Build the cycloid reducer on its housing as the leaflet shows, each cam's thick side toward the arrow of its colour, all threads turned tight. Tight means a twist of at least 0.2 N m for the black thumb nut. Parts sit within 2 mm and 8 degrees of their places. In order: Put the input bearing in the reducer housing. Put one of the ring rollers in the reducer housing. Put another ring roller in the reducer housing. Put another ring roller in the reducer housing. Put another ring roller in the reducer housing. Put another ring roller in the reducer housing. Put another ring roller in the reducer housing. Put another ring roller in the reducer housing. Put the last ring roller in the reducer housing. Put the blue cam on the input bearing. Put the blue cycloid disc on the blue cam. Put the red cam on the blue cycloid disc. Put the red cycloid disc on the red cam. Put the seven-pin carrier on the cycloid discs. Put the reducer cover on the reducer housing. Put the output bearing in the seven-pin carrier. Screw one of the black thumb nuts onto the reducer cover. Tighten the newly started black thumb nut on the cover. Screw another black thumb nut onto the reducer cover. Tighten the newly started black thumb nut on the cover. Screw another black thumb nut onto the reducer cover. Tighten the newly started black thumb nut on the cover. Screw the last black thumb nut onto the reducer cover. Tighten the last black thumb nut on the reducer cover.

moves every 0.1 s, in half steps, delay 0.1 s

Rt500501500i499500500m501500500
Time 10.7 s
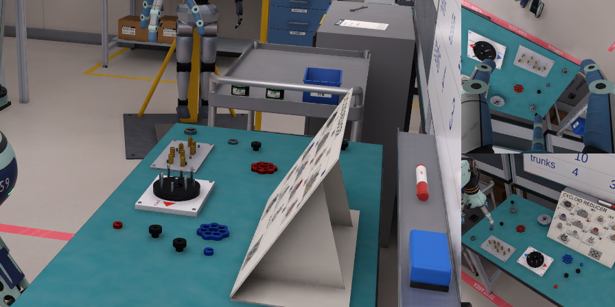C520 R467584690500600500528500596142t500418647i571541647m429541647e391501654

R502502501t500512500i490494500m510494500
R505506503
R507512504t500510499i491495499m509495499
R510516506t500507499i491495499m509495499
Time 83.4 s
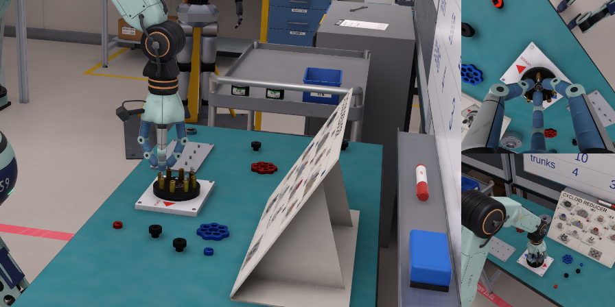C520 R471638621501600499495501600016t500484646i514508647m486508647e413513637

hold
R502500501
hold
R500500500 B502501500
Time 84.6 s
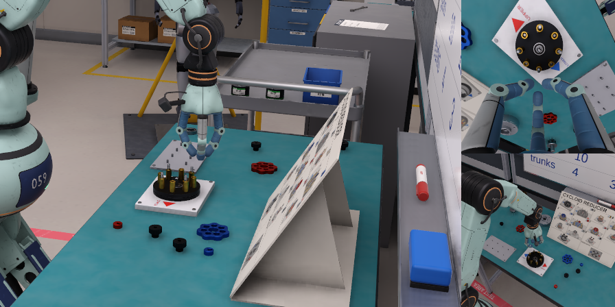C520 R493637636500600499492501600016t500484646i514508647m486508647e431513648

B536535510
B534533509
B532530509
B529527508
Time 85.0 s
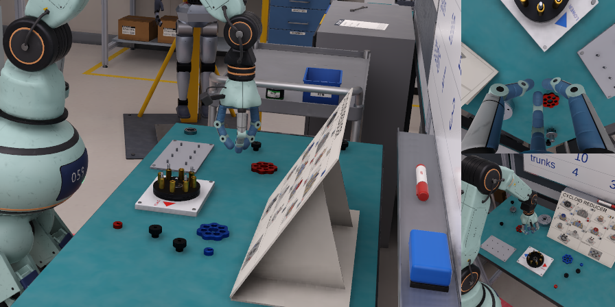C520 R513637650500600499489501599016t500484646i514508647m486508647e450513660

B524523507
B518518505
B512511503
B505505501
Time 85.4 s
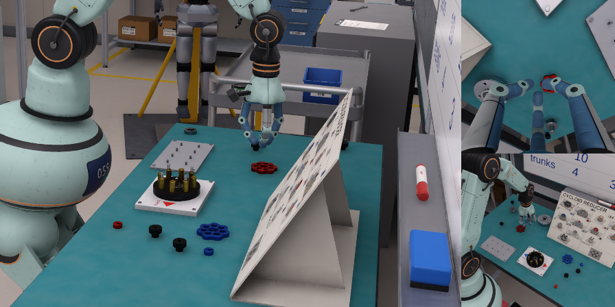C520 R525637659500600499487501599016t500484646i514508647m486508647e463513669

hold
hold
hold
hold
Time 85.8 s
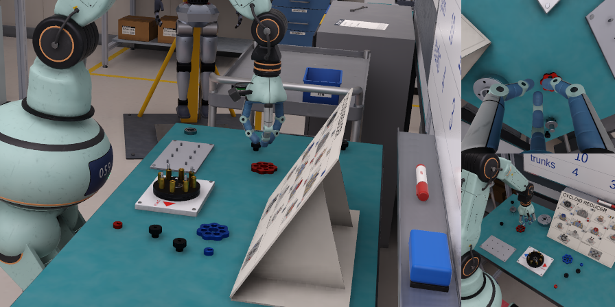C520 R525637659500600499487501599016t500484646i514508647m486508647e465513670

R495502478502512501500t500499500i501501500m499501500
R487504452502526501500
R479508422500538500500t500499500i501501500
R472512399500546500500
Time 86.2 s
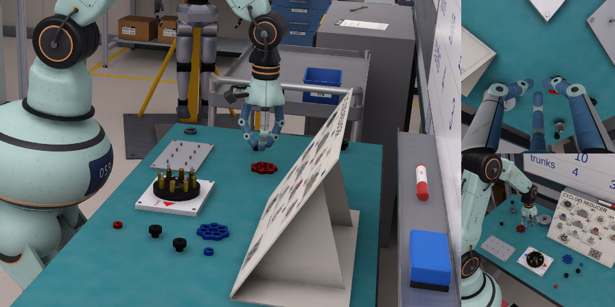C520 R523638652500600500500500600018t500483646i515509647m485508647e465513668

R466512382500548500500
R465512376499548502500
R464512373499550502500
R464514373497550501500
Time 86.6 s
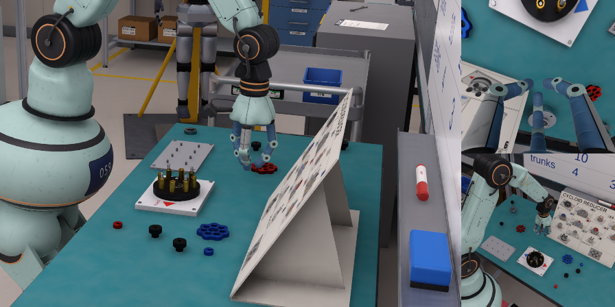C520 R516640627500600501536499593019t500483646i515509647m485509647e464515658

R466514374498548499500
R465514376500548500500
R464512373497548501500
R466512374497548501500
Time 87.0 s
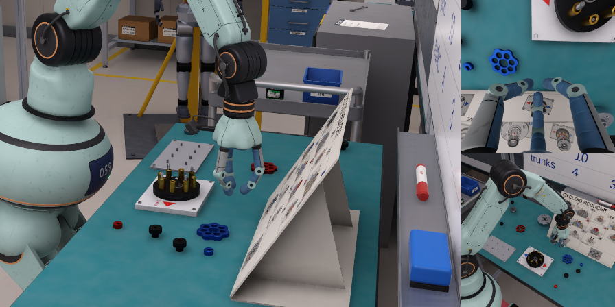C520 R508643599500600501567499574019t500483646i515509647m485509647e464520644

R465514376497550501500
R468516383499548502500
R472520399499548502500
R477524421498546499500
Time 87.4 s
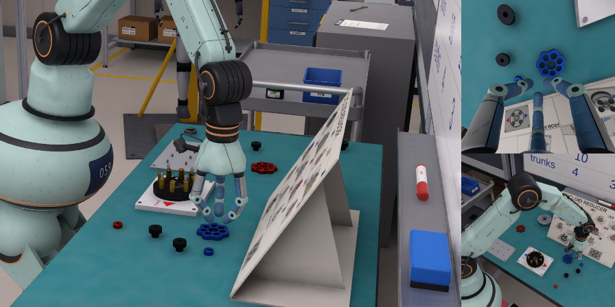C520 R501646573499600501590500544019t500483646i515509647m485509647e462528629

R485526451498536499500
R493524477497524501500
R500516493
R501506498498502499500
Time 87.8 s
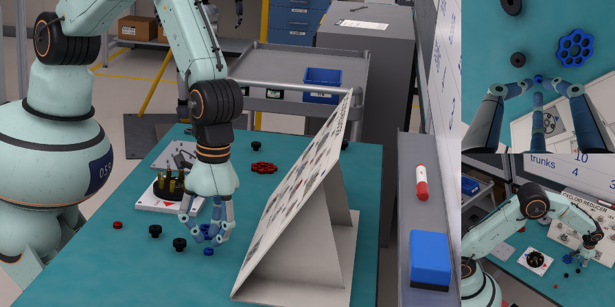C520 R498652564500600501598500522019t500483646i515509647m485509647e462535621

R500500500
hold
hold
hold
R500506504
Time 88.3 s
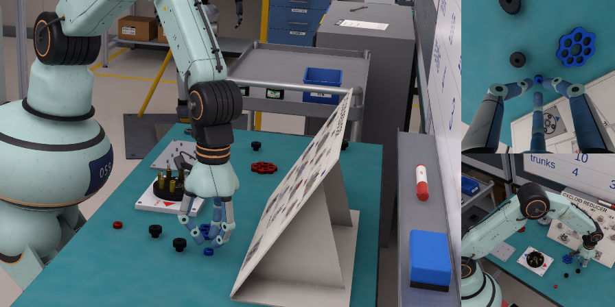C520 R498652563500600500598500522019t500483646i515509647m485509647e462535621

R499512506
R500516504
R499518502
R499516502
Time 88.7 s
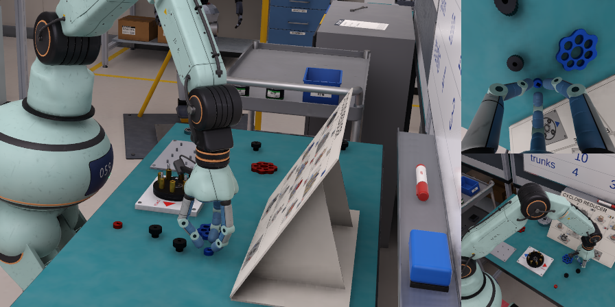C520 R498654564500600500598500522019t500483646i515509647m485509647e463536621

R500510500
R500504500
hold
Rt500505500i496497500m505497499
hold
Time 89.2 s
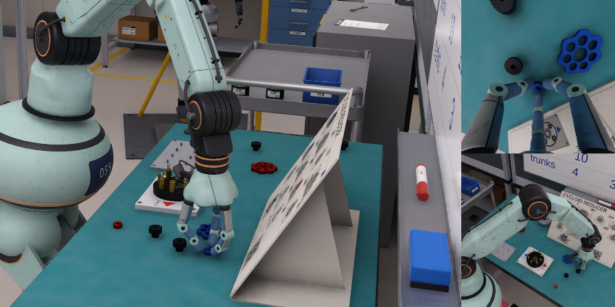C520 R498656564500600500598500522019t500483646i515509647m485509647e463537620

Rt500505500i496497500m505497500
Rt500501499i498499499m502499499
Rt500505497i493496496m506496496
Rm507496495
Rt500505498i493496497
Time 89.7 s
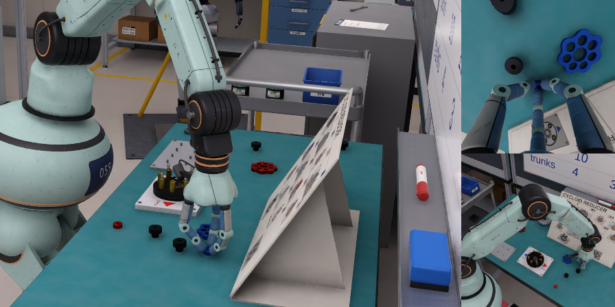C520 R498656564500600500598500522010t500487646i512507646m489506646e463537620

Rm505497498
R500504500t500503499i494497497m506497497
Rt500503499i493496496m507496497
Rt500504498i492496495m508496495
R499502502t500505498i491495495m509495495
R497486510t500506497i490495494m510494494
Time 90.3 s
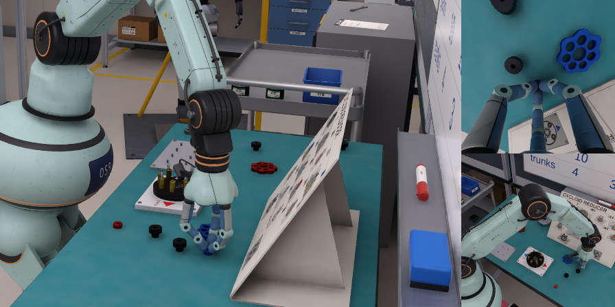C520 R498656565500600500598500522004t500491645i509505645m491505645e463537621

R493466524500504500500i489494493m511494493
R483452560500526500500
R472448593502554501500
R467450613502580501500
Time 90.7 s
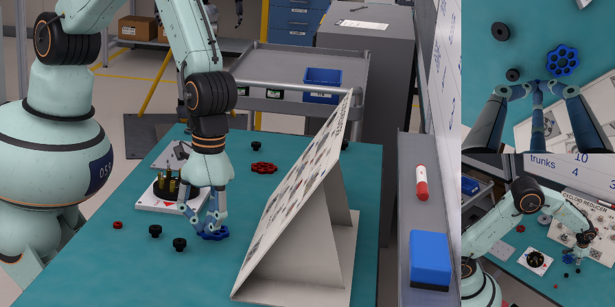C520 R495648574500600500600500508004t500490645i509505645m491505645e461530626

R464454623502598501500
R463458627502606501500
R463462627502606501500
R461470626503606499500
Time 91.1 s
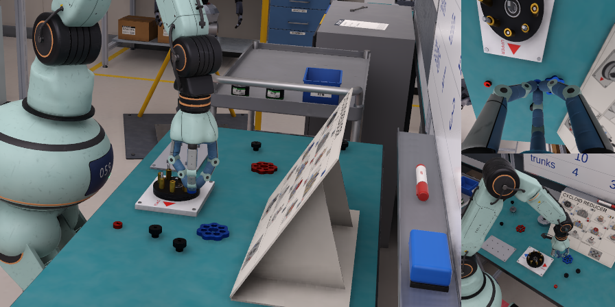C520 R487639600500600499580499440004t500490645i509505645m491505645e453513644

R463484620503606499500
R471506599502608501500
R478526571502602501500
R488534539503576499500
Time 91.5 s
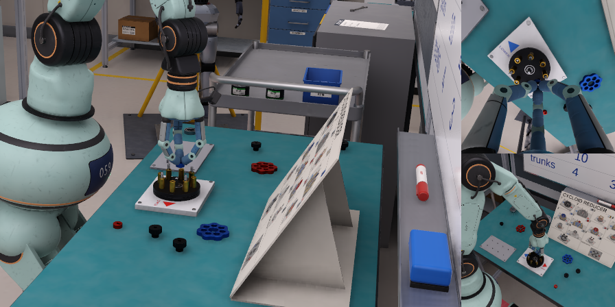C520 R480638624500600499512499401004t500489645i509505645m491505645e445504660

R495532516503548499500
R500520504502524501500
R500508500
hold
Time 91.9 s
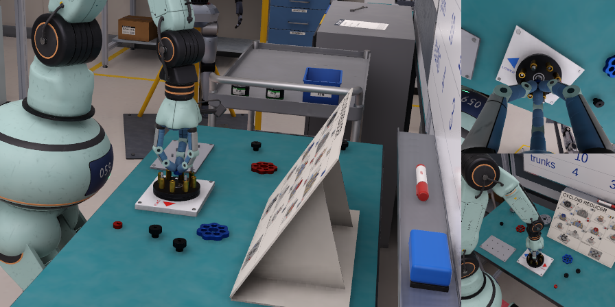C520 R479643627500600500481500402004t500489645i509505645m491505645e448506659

R500500500
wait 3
R498502499
R498504496
R499504497
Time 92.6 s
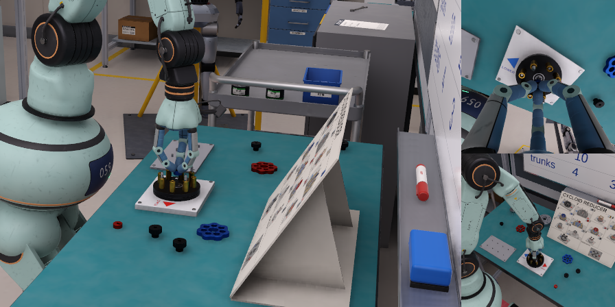C520 R479643627500600500481500402004t500489645i509505645m491505645e448506658

R500506500
R500508500
R500508500
R500508500
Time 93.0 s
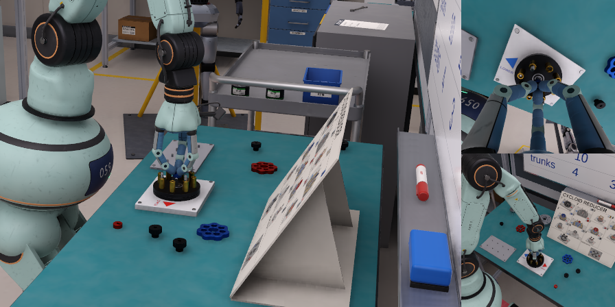C520 R479645627500600500481500402004t500489645i509505645m491505645e449506657

R499508502
R500508500
R500506500i491495495m509495495
Rt500502499i496498498m504498498
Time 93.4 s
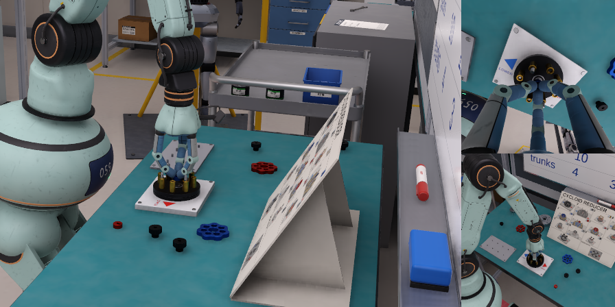C520 R479646627500600500481500402004t500489645i509505645m491505645e450507656

Rt500497501i502501501m498502501
Rt500496502i504503502m496503502
Rt500495501i505503502m495503502
Rt500498500i503502501m497502501
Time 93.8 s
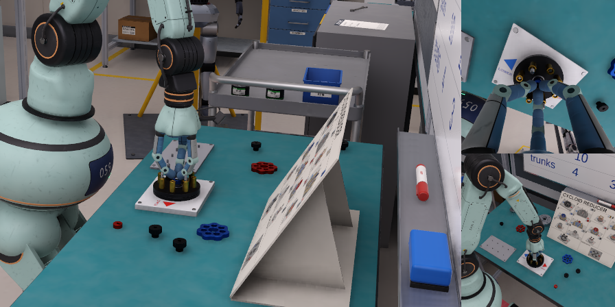C520 R479647627500600500481500402008t500487646i510506646m490506645e451507656

Rt500499500
hold
hold
Rm499501501
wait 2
R501482498
R500462496t500495500i505503500m494504500
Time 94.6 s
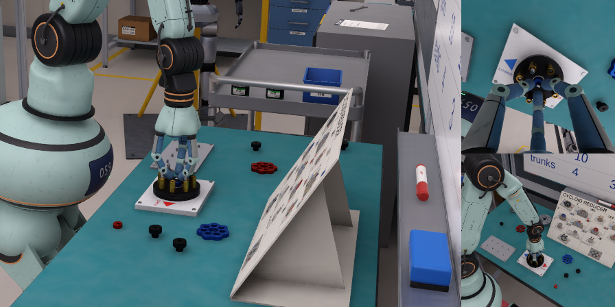C520 R479646627500600500481500402014t500485647i513507647m487507647e451507656

R507454485t500483500i515509500m485509500
R516460470t500479500i519511500m482511500
R527476444500500500500t500484500
R538494420
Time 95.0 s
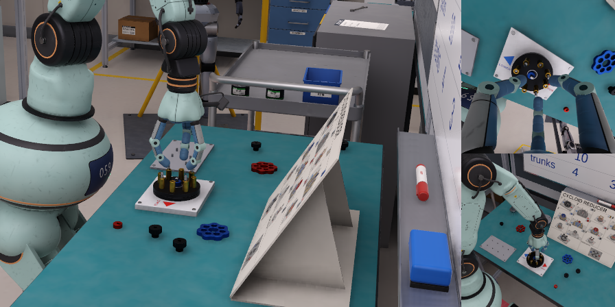C520 R481637622500600500481500402049t500466647i528516647m472516647e446504659

R545514406
R548528401
R547534402
R544538407498498499500
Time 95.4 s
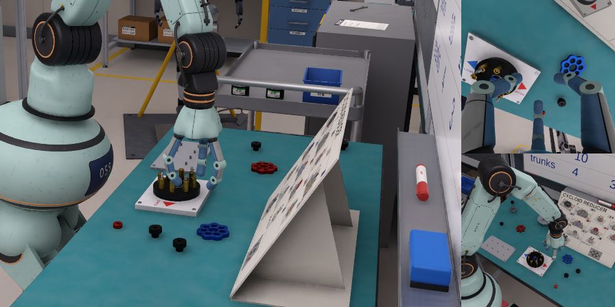C520 R492642599500600501481500402059t500462647i533519647m468519647e456515644

R536540424
R527538444
R518532466
R508526486
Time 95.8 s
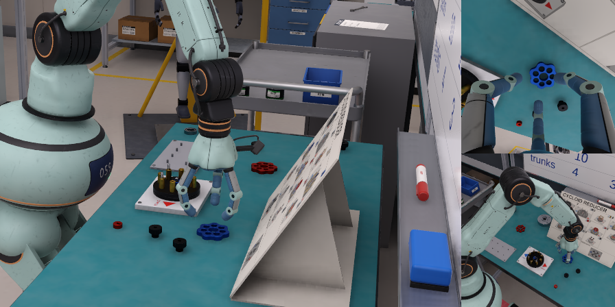C520 R498649586500600501482500402059t500462647i533519647m468519647e461523635

R502516497
hold
hold
hold
hold
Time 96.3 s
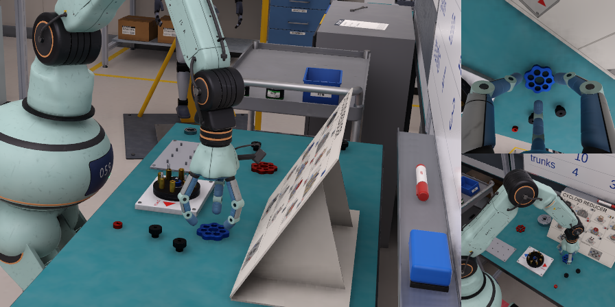C520 R499652585500600500482500402059t500462647i533519647m468519647e463526633

R502506501
R502512501
R503516499
R501516498
R500514500
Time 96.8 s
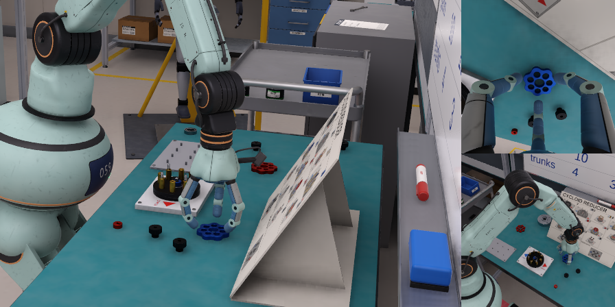C520 R499654585500600500482500402059t500462647i533519647m468519647e464527632

R500510500
R500506500
hold
hold
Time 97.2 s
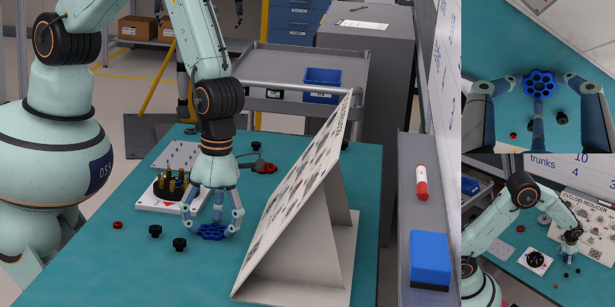C520 R499656585500600500482500402059t500462647i533519647m468519647e465528631

Rt500506500i495497500m505496500
hold
Rt500506500m501499500
Rt500503499i497498499m504497498
Rt500506498i493496498m510494497
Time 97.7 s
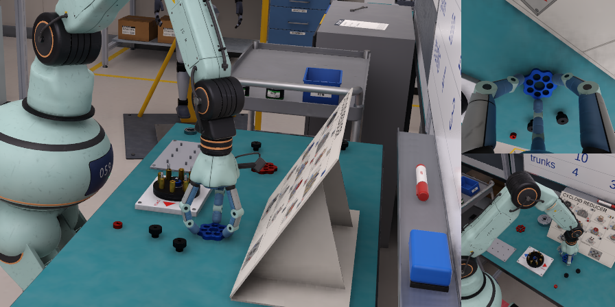C520 R499656585500600500482500402053t500466647i529517647m469518647e464528631

Rt500506498
Rt500506498i493496498
Rt500504499i493496498m507496498
Rt500505499i492495497m508495497
Rt500506499i491495497m509495497
Rt500507498i490494496m511494496
R499500502i489493496m512493496
R500480504t500508497i487492495m513492495
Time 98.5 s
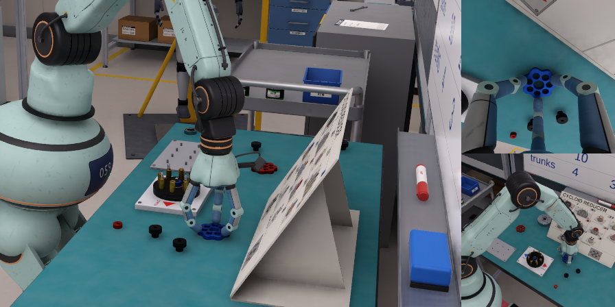C520 R499656585500600500482500402045t500471646i527516646m474515646e464528631

R496458511500502500500
R484440535500510500500t500511496i485492494m515492494
R471432560500520500500
R459440587500528500500
